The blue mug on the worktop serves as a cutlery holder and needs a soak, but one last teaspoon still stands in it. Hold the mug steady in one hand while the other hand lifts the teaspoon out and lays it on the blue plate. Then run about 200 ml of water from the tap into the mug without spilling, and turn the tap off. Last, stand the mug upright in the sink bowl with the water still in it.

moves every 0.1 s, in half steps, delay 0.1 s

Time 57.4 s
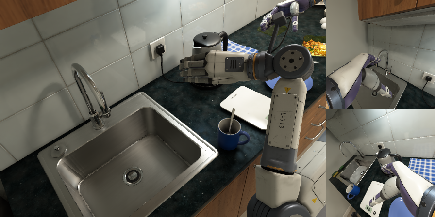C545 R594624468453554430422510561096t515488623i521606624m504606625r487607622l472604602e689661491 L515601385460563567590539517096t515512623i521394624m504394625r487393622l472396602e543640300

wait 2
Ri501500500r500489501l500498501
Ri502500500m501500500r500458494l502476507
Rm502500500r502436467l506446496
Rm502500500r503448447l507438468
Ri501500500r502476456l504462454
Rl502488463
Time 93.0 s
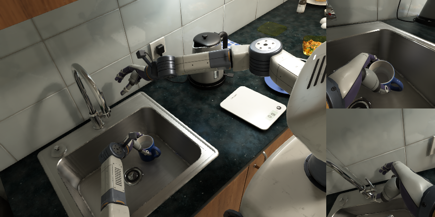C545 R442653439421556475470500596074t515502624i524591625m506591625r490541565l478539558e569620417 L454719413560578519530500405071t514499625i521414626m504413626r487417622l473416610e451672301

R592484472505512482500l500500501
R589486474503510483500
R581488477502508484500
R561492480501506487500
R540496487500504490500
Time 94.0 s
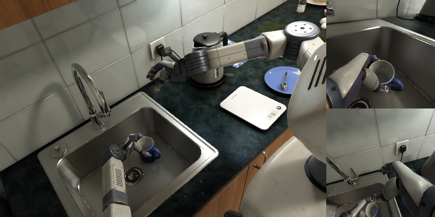C545 R472648431430570488483500599074t515502624i524591625m506592625r490540566l478539559e592612422 L454721413560578519530500405071t514499625i521414626m504413626r487417622l473416610e452672302

Lt500493501i500505500m500503500r500501500
Lt500501500i500499500m500499500r500499500l500499500
Lt500503500i499497500m500497500r500497500l500498500
Lt500504500i499495500m500495500r500495500l500497500
Lt500508498i499480497m500480499r500476499l500485495
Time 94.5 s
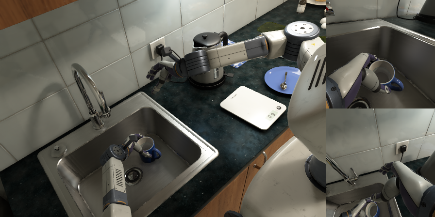C545 R472648431430571488483500599074t515502624i524591625m506592625r490540566l478539559e592612422 L454721413560578519530500405076t514503625i521412626m504411626r487415622l472415610e452672302

Lt501509498i500482498m500483499r500479499
Lt501508498i501488499m500489499l500488495
Lt501503499r500497500l500493496
Lt500499500
L499498498i500501500
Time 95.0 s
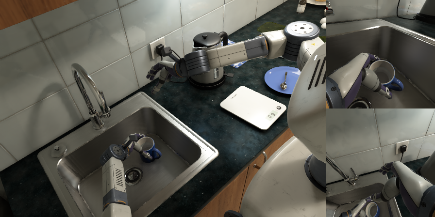C545 R472648431430571488483500599074t515502624i524591625m506592625r490540566l478539559e592612422 L454721413560578519530500405096t515514622i521394624m504394625r487393621l472399604e452672302

L491484497
L482466495t500498501
L474446491500498500500
L477436480500496500500
R499500498 L496430459498486501500e456482435
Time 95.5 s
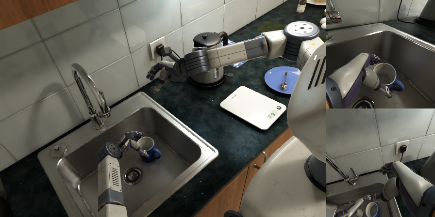C545 R472648432430571488483500599074t515502624i524591625m506592625r490540566l478539559e592612422 L451715412560578519531500405096t515512623i521395624m504394625r487393622l473398604e448670300

L520428440497478502500
L538430431498472504500
L545430431498468504500
L543430439497466502500
L537430451497464502500
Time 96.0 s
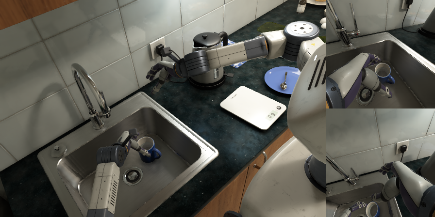C545 R471648431430571488483500599074t515502624i524591625m506592625r490540566l478539559e592612422 L456696397551580530550500414096t515512623i521395624m504394625r487393622l473398604e439667279

L532432461497464502500
L527434469495464503500
L522438475495464503500
L520442479497466502500
L515456487497474502500
